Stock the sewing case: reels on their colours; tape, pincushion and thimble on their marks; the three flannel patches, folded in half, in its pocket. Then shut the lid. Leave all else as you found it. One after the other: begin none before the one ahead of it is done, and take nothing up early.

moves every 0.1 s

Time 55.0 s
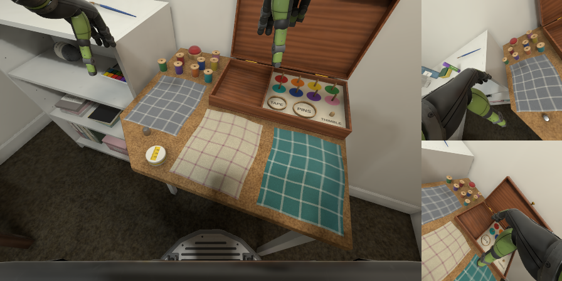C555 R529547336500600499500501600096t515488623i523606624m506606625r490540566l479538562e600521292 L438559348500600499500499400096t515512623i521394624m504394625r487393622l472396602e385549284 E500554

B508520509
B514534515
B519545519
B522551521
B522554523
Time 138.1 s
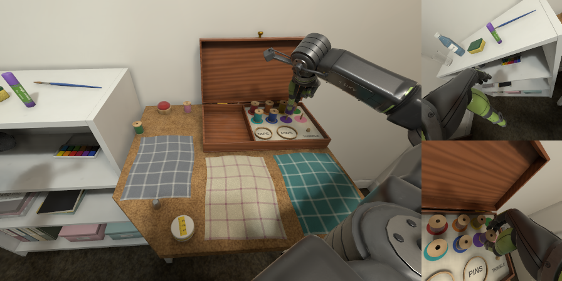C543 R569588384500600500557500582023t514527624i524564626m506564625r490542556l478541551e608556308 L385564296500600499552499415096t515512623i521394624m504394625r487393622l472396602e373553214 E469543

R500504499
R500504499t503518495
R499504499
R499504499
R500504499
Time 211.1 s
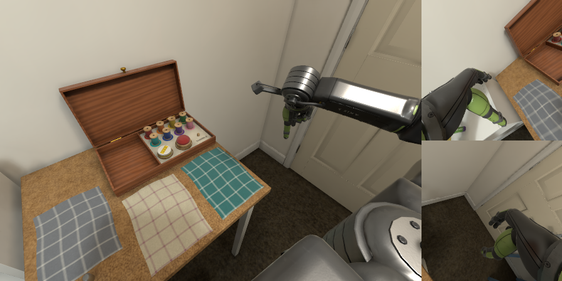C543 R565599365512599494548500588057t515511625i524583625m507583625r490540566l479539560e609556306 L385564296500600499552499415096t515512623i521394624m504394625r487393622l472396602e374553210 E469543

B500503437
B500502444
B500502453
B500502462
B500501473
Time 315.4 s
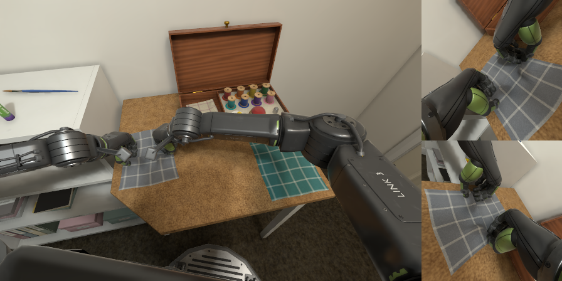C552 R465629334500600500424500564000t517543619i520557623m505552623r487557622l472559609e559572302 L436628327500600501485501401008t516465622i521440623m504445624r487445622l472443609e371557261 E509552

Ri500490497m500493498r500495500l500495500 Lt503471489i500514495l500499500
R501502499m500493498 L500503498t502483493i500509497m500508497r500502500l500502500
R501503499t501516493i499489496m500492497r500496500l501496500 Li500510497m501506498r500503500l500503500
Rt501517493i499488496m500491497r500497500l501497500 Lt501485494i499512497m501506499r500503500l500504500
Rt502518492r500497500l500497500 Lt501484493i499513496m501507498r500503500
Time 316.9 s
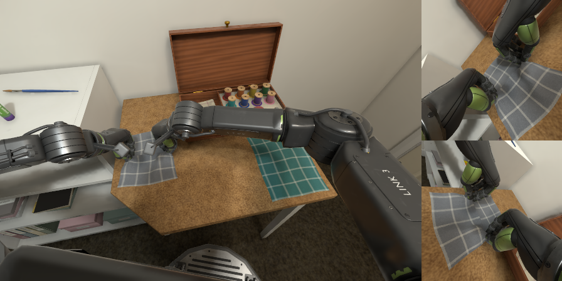C552 R466623334500600500424500565000t518543622i522555625m507547626r487547622l472549609e560569303 L437623327500600500486500401000t519456621i520443625m507453625r487453622l473451609e371556260 E509552

R502485499t501522489 L502486499
R501488499 L502489499
R501492499 L502491499500500501500
R501495499 L501495499i500518493
R501497499i498484494
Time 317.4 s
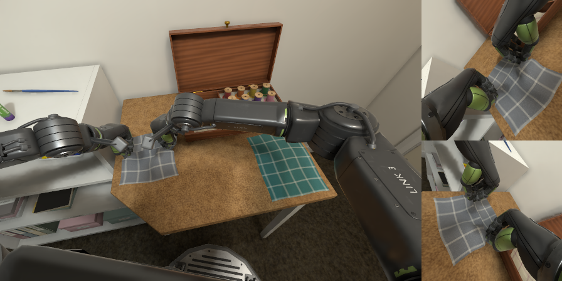C552 R466619334500600500424500565000t518543622i522555625m507547626r487547622l472549609e561566303 L437619327500600500486500401000t520456621i520444625m506455624r487453622l473451609e371556260 E509552

hold
Rt501523489 Lt499478489
Ri499484493
Rt501524488i499483493
L501498499i500518492
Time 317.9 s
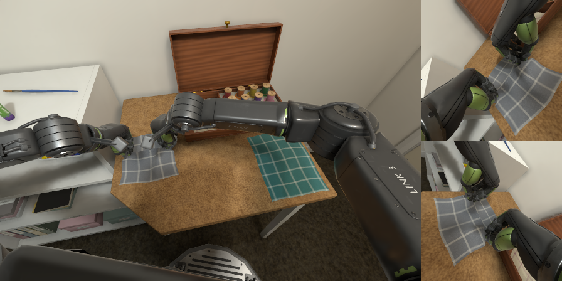C552 R466619334500600500424500565000t519544622i525554625m507546626r487547622l472549609e561566303 L437619327500600500486500401000t520456621i520444626m506456624r487453622l473451609e371556260 E509552

R501496499 L502495499
R502492499i495485493 L503491500t499478489
R503486500 L503487500500501500500
R504482500499501500500 L504483500m500501500
R505479499 L505479500
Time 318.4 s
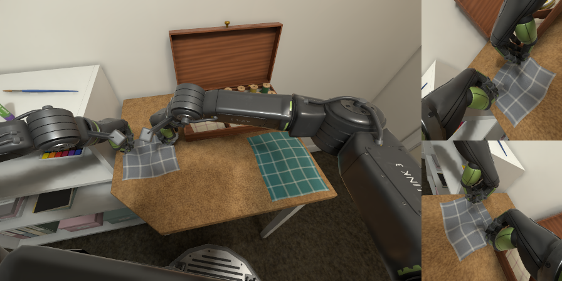C552 R467613334500600499425500566000t518544622i523554625m506546626r487547622l472549609e562563304 L438613327500600499485499401000t522455621i524444626m505462621r487453622l473451609e371555260 E509552

R506476499 L506476501500501500500
R506475500 L506475501
R505475500500501500500 L505475501
R505475500 L505475501500501500500
R505475500500501500500 L506475501
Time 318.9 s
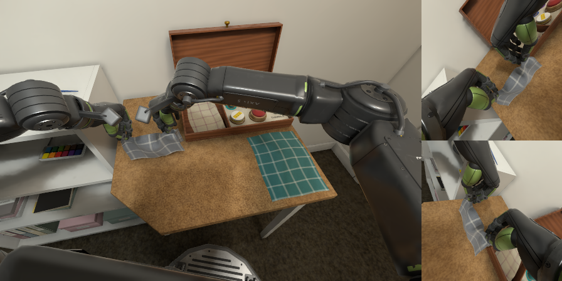C552 R470600335500600499425501567000t518544622i523554625m507546626r487547622l472549609e564556304 L441600328500600499483499401000t522455621i524444626m505462621r487453622l473451609e372554263 E509552

R505477500 L505478501501501500500
R505480499 L505481501
R504485499 L504485500
R503489499 L503489499
R501493499 L502493499
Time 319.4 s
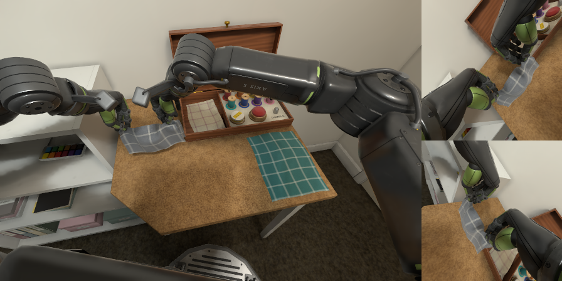C552 R472592335500600499426501567000t518544622i523554625m507546626r487547622l472549609e565551304 L443592329500600500483500402000t522455621i524444626m505462621r487453622l473451609e373554266 E509552

hold
hold
R501500499
hold
hold
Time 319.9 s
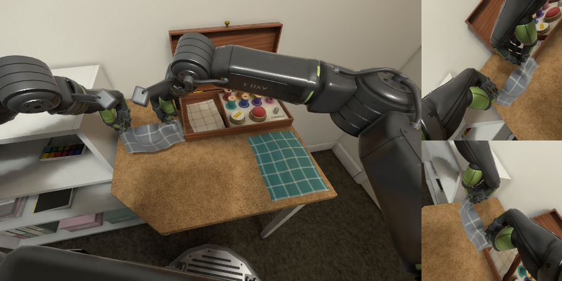C552 R471592335500600499426501567000t518544622i523554625m507546626r487547622l472549609e565550304 L443591329500600500483500402000t522455621i524444626m505462621r487453622l473451609e373553266 E509552

R501499499501501500500
hold
R502499499500500500500
hold
R501499499
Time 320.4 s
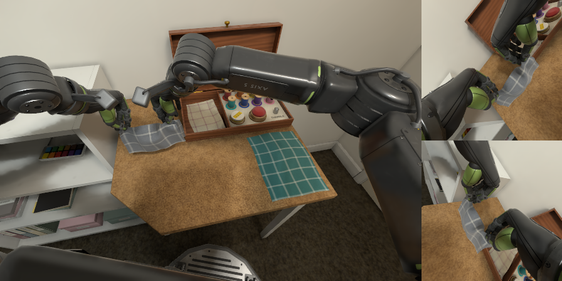C552 R472592335500600499426501567000t518544622i523554625m507546626r487547622l472549609e566550304 L443591329500600500483500402000t522455621i524444626m505462621r487453622l473451609e373553266 E509552

hold
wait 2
R501499500500502501500 L501498502500502500500
R502498501500505502500 L501498506500504500500
R503498502500507503500 L501498510501505500500
R504497502500509503500 L502498513502507500500
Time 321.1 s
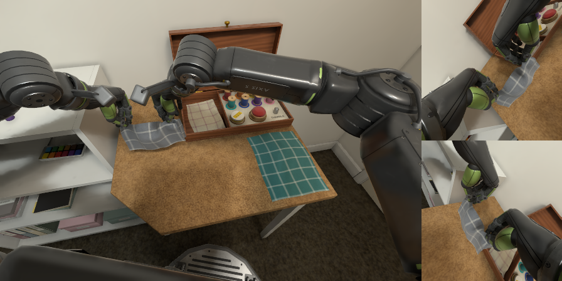C552 R472591336497600499432498573000t518544622i523554625m507546626r487547622l472549609e566551304 L443591333500600501476501403000t522455621i524444626m505462621r487453622l473451609e373554267 E509552

R504497503499512504500 L503497516502509500500
R504496504499513505500e501504500 L503496519502510501500
R504497504499514505500e501505500 L503496520502510501500
R504497504499514505500 L504496519502510501500
R503496504499514505500 L504497519502510500500
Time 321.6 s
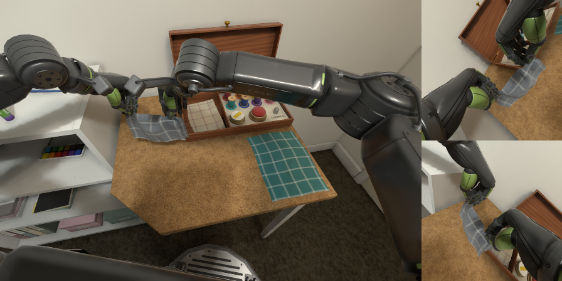C552 R473590339489599499450495587000t518544622i523554625m506546626r487547622l472549609e568552304 L444590342499600504460503408000t521455621i524444626m505462621r487453622l473451609e375554272 E509552

R502496503499514505500 L505497519503510500500
R501497503500514505500 L505496519503510501500e505498512
R501497504500513505500 L506496518502510501500
R501497504499513505500 L507496518502510501500
R501497504499514505500 L507497518502510500500
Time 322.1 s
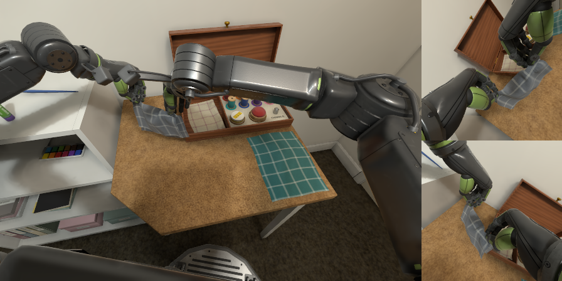C552 R473589341479598502475493597000t518544622i523554625m506546626r487547622l472549609e566553304 L447589354499600508443506418000t521455621i524444626m505462621r487453622l473451609e379555279 E509552

R501497505498514504500 L507497517502509500500
R500498505497513504500 L507498516502508500500
R501498505495513504500 L507498514502507500500
R503499505494513503500 L508499512502507500500
R503499505494512503500e491496501 L508499511502506500500e504502507
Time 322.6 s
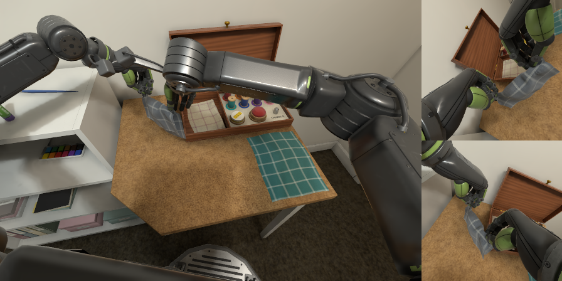C552 R473589345473596501501500600000t518544622i523554625m506546626r487547622l472549609e562553304 L450589363501599511431508428000t518452620i524444626m505462621r487453622l473451609e383556286 E509552

R502500505493512503500e492490500 L508499512502506500500e509500512
R502500505493512503500e491484500 L509498512502506500500
R502498505493512503500e490485500 L508499511502506500500
R502499505493513502500e490486499 L508500511501506500500
R502500505493513503500e490487499 L509499511501506500500
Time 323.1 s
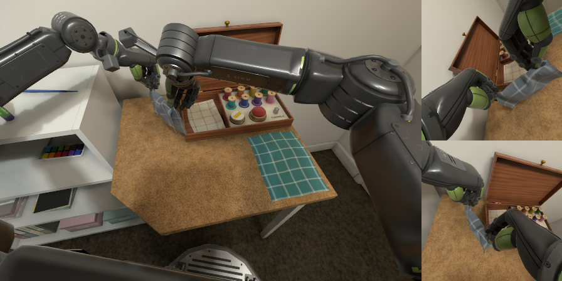C552 R474589348467594495526515595000t518544622i523554625m506546625r487547622l472549609e558546304 L455589370503599513422510438000t518452620i524444626m505462621r487453622l473451609e388556292 E509552

R502499506493512503500e491493499 L509499511502506500500
R502499506493512503500 L509499511502506500500
R502499506494513503500 L509499511502506500500
R502500506493512503500 L509499511502506500500
R502500506493512503500 L509498510501506500500
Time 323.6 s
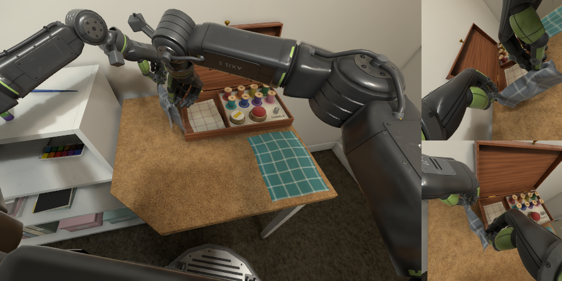C552 R474589352460591491546529584000t518544622i523554625m506546625r487547622l472549609e554544303 L459589377504599516416512448000t518452620i524444626m505462621r487453622l473451609e393557298 E509552

R501500506493513503500 L509499510501506500500
R501500506493513502500e487498498 L509499510502506500500
R502500507493512503500e488492498 L509499510502506500500
R502500507494512503500 L510500510502506499500
R503502506495511502500 L510503509501505499500
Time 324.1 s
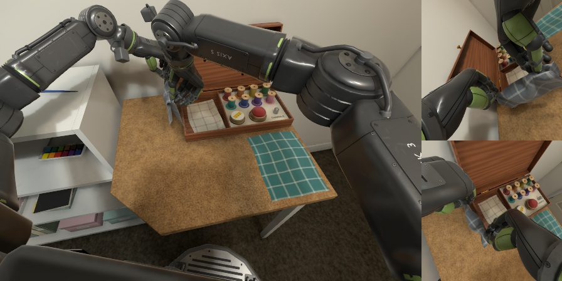C552 R474590356453588490562541566000t518544622i523554625m506546625r487547622l472549609e548543303 L464590384507598518410514458000t517452620i524444626m505462621r487453622l473451609e400558304 E509552

R504509504496507502500 L510509506501503500500
R507514502498504501500 L510513503501502501500
R508514501499502500500 L509513501
R506511500 L507510500
R503506499 L503505499
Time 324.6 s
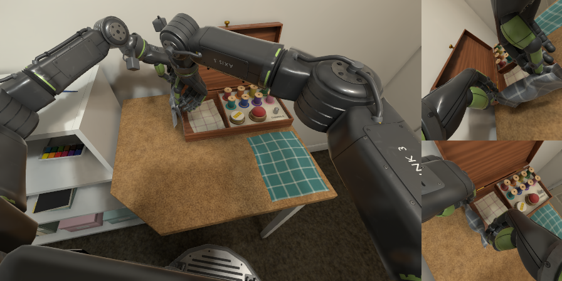C552 R477597358451587490566544561000t518544622i523554625m506546625r487547622l472549609e548547303 L468596385507598518409514460000t517452620i524444626m505462621r487453622l473451609e404561306 E509552

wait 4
R501498499
hold
hold
hold
R502499499501499499500 L502499499
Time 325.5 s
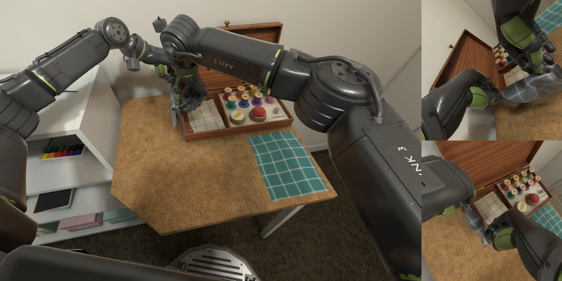C552 R477597358452587490566544562000t518544622i523554625m506546625r487547622l472549609e548547303 L468596385507598518409514460000t517452620i524444626m505462621r487453622l473451609e404562306 E509552

R502499499503498497500 L504500500
R504499499505496495500 L506501500
R504500499506495494500 L507501500
R505501499506494492500 L508501500
R506502499507493491500 L509502500
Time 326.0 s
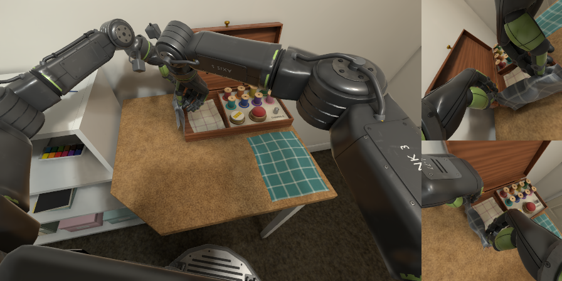C552 R479598358463593495564530571000t518544622i523554625m506546625r487547622l472549609e548545303 L471597386507598518409514460000t517452620i524444626m505462621r487453622l473451609e406562307 E509552

R506501499508493491500 L509502500
R507501499509493490500e501502500 L509502500
R506501499509492490500e500507501 L510502500
R506502499508492491500e502509501 L509502501
R506502499508493491500e502511501 L509502501
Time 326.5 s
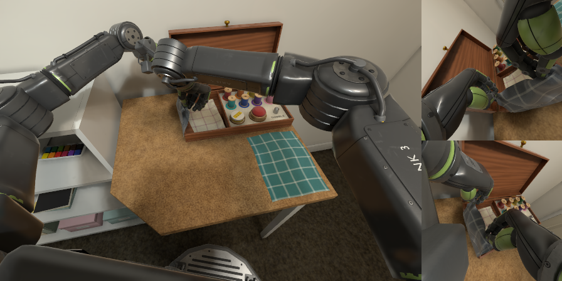C552 R482599359478598505556509582000t518543622i523554625m506546625r487547622l472549609e550546303 L475599387507598518409514460000t517452620i524444626m505462621r487453622l473451609e409563309 E509552

R506502499508493491500e502510501 L510501500
R506501499508493491500e501508501 L510501500
R507502498508493490500e501508501 L509502501
R507504499508493491500e502509501 L509503501
R508506500507493491500e506511501 L511506501
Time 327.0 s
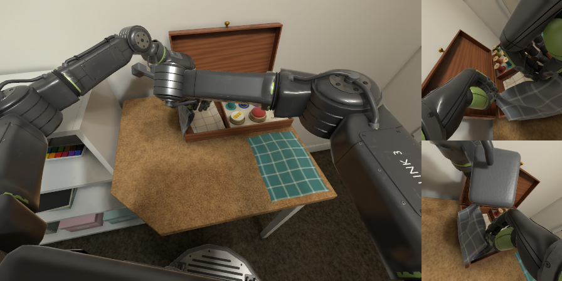C552 R486601359494598518544486589000t518543622i523554625m506546625r487547622l472549609e552551304 L480601388507598518409514460000t517452620i524444626m505462621r487453622l473451609e412564311 E509552

R511510500504493492500e508510501 L512510501
R514511501503493493500 L514510502
R516514502502494494500 L516514502
R516514502501495495500e514517499 L516513502
R516516501500495496500e514520499 L516515502
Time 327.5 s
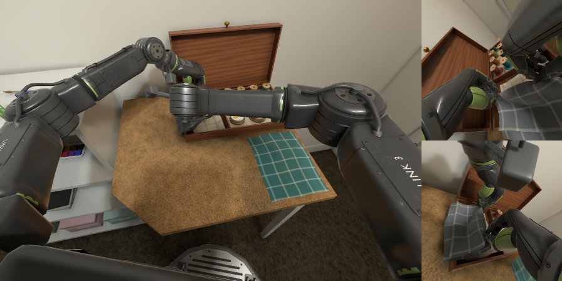C552 R494610361505597523530477593000t518543622i523554625m506546625r487547622l472549609e558557304 L488610390507598518409514460000t517452620i524444626m505462621r487453622l473451609e418567313 E509552

R516516502500497497500e512511499 L516515502
R514514502e508500500 L515515501
R512510501 L512510501e511504503
R510507501 L509508500e510503503
R507505501 L507504500e508503502
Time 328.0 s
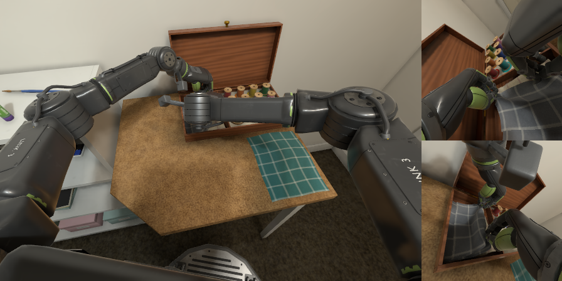C552 R501615362507597523528476593000t518543622i523554625m506546625r487547622l472549609e563559303 L495616391507598518409514460000t517452620i524444626m505462621r487453622l473451609e424569315 E509552

R504503499 L504503499e505503501
Le502501500
hold
hold
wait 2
R499497499 L499496499
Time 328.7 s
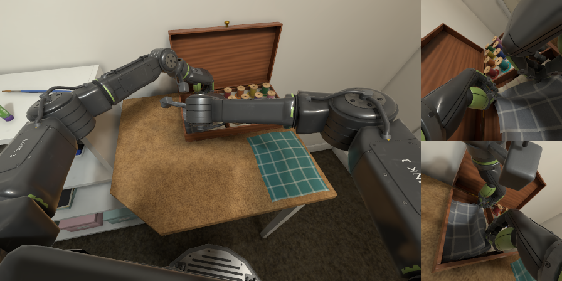C552 R501616362506597523528476593000t518543622i523554625m506546625r487547622l472549609e564559303 L495616391507598518409514460000t517452620i524444626m505462621r487453622l473451609e425570315 E509552

R497494499 L497494498
R495490498 L495490497
R494488498 L493488497
R493486498 L491485498
R492485497501500500500e495502500 L491484497
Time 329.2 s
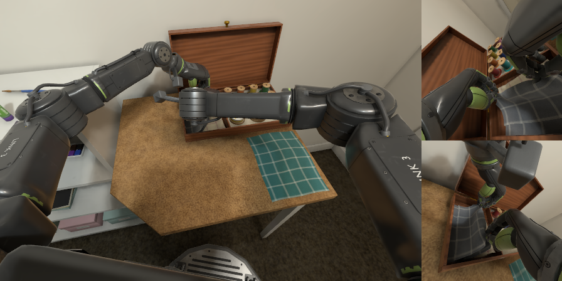C552 R498611362507597523528476593000t518543622i523554625m506546625r487547622l472549609e561557304 L491611391507598518409514460000t517452620i524444626m505462621r487453622l473451609e421568314 E509552

R491485497e493507500 L490484496
R490487497e492503500 L488486496
R489488497 L486488496
R488490496 L484490496499500500500
R487491496 L484490496
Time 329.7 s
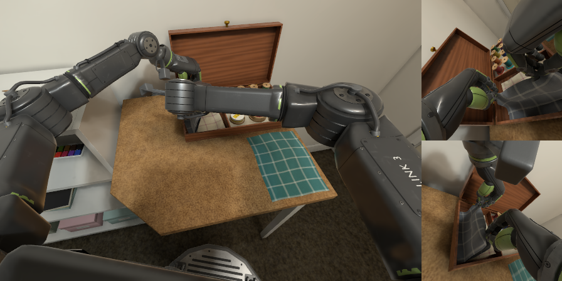C552 R491605360507597524527476593000t518543622i523554625m506546625r487547622l472549609e556557304 L483604389507598518409514460000t517452620i524444626m505462621r487453622l473451609e415565312 E509552

R488491496 L485491495
R489492496 L487492496e490496495
R491493497 L489493496e491496495
R493495497 L491494497e494497497
R496496498 L494495498
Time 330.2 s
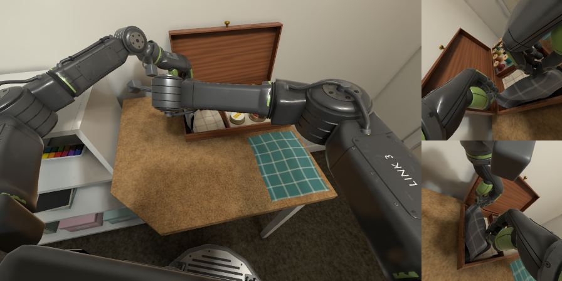C552 R486602359507597524527476593000t518543622i523554625m506546625r487547622l472549609e551555304 L477601388507598518409514460000t517452620i524444626m505462621r487453622l473451609e410564310 E509552

R498497499
hold
hold
hold
hold
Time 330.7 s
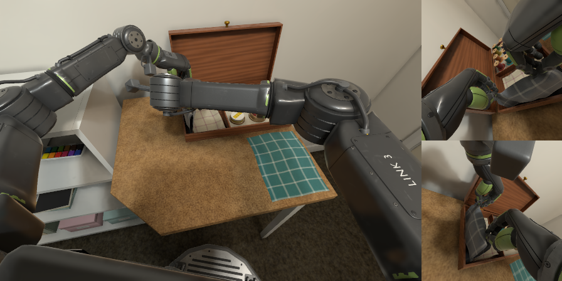C552 R485601359507597524527476593000t518543622i523554625m506546625r487547622l472549609e550555304 L476601388507598518409514460000t517452620i524444626m505462621r487453622l473451609e410563309 E509552

hold
hold
R500501498 L501500498
R499503498 L502502498501500500500
R498506498500499500500 L503505499
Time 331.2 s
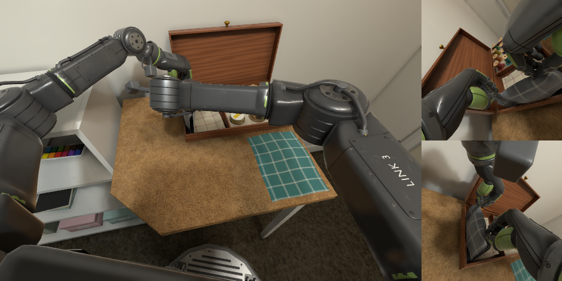C552 R485603359506597524527475593000t518543622i523554625m506546625r487547622l472549609e550555304 L477602388507598518409514460000t517452620i524444626m505462621r487453622l473451609e410564309 E509552

R499508498 L504507499
R502509499 L507508500
R506509500 L509508500
R510509501 L511508501
R511508501500500500500 L513508501
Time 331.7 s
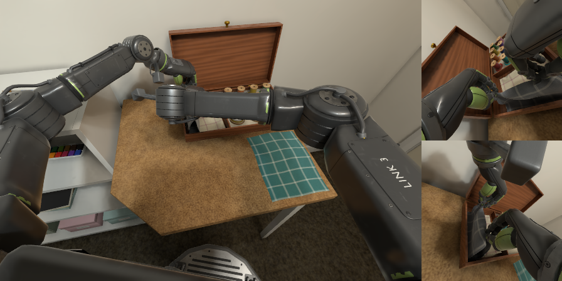C552 R487608360506597524527476593000t518543622i523554625m506546625r487547622l472549609e552558304 L481607388507598518409514460000t517452620i524444626m505462621r487453622l473451609e412566310 E509552

R512508501 L513508501
R512507501 L513508501
R512507501 L512507501
R513507502 L513507501501500500500
R513507501 L513508501
